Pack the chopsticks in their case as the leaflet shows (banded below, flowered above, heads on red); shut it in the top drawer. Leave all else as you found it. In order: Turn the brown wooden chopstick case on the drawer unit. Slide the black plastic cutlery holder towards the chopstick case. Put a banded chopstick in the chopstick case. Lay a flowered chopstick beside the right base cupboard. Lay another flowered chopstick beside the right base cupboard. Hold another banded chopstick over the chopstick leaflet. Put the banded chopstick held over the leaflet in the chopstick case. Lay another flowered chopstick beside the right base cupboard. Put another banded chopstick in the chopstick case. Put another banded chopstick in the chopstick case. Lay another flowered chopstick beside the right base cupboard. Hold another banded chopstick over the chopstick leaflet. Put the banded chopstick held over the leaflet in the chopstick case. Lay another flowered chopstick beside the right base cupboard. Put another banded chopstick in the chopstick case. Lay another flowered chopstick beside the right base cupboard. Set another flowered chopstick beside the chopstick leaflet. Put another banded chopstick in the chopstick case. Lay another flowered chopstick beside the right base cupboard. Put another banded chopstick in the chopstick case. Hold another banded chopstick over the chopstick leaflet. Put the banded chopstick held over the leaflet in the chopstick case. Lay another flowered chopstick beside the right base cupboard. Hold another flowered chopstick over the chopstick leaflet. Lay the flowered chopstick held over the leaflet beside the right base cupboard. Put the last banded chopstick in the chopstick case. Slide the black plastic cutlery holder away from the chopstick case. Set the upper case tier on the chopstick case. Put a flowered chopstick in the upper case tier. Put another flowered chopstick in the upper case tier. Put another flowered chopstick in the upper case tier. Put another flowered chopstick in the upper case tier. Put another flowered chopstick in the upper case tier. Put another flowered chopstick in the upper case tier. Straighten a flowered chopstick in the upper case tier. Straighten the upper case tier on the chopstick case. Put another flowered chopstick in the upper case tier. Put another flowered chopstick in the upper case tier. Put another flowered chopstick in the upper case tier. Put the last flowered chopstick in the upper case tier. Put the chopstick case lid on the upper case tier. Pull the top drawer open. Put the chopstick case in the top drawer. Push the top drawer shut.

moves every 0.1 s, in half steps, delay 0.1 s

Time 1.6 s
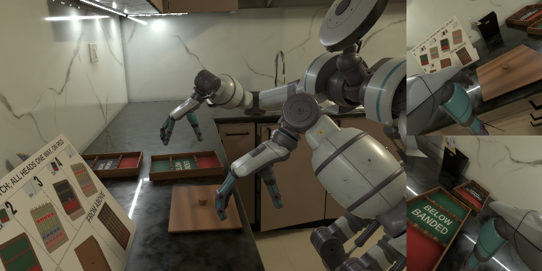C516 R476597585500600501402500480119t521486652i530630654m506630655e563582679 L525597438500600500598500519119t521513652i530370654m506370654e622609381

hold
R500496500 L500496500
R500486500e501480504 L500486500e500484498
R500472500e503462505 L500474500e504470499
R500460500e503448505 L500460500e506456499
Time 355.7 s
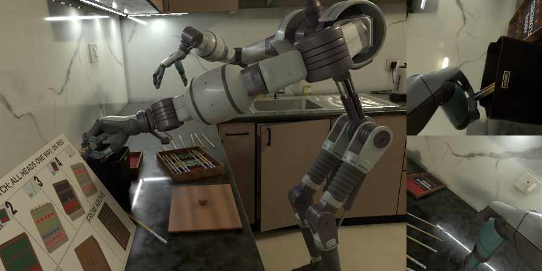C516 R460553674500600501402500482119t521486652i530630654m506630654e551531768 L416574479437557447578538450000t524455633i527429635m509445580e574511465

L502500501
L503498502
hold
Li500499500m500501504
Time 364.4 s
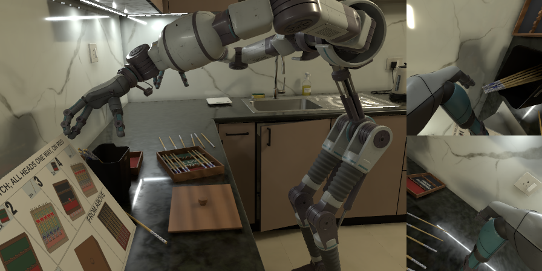C516 R460553674500600501402501482119t521486652i530630654m506630654e551530768 L424556477494573432600503495117t522512652i533377656m509372654e558481477

L522490536532504499500t500490501i500504498m500511500e529494478
L522496536532504499500t500490500i500505499m500511500e529498478
L520498535534502498500t500489500i500507499m500511500
L519508536534502498500t500488500i500510500m500511500
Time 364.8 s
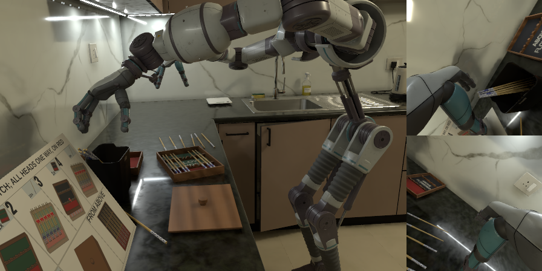C516 R460552674500600501402500482119t521486652i530630654m506630654e551531768 L428554485493586449600503493095t522500653i533385655m509385654e563479473

L518504535533502500500t500488500i500511500m500511500
L519508536532502502500t500489500i500511500m500511500
L522514533532502502500t500490500i500511500m500512500
L522516536534502503500t500490500i500511500m500512500e525518480
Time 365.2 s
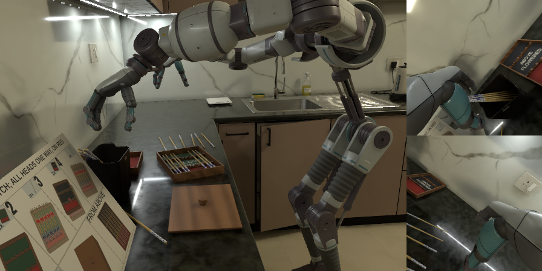C516 R460553674500600501402500482119t521486652i530630654m506630654e551531768 L432556494493595470600505492068t522486653i533397655m509399654e568483469

L522520533534500503500t500491500i500511500m500505500
L518520531531500503500t500492500i500505500m500504500
L518524528527500503500t500498500i500504500m500503500
L510520518518500502500t500497500
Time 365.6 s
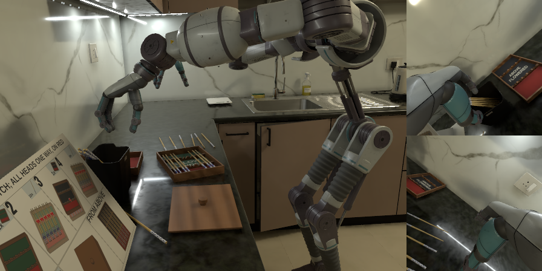C516 R460553674500600501402500482119t521486652i530630654m506630654e551531768 L437560502491599493599509493046t522475653i533410655m509408654e574487465

L505520508t500499500m500501500
L501516503t499500500m500501500
L500512500t499500500
L500506500t500499500
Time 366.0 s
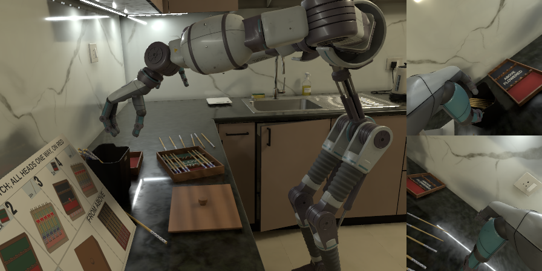C516 R460553674500600501402500482119t521486652i530630654m506630654e551531768 L438564505490599500599510494042t521473653i533411655m509411654e575490464

hold
L500502500
hold
hold
hold
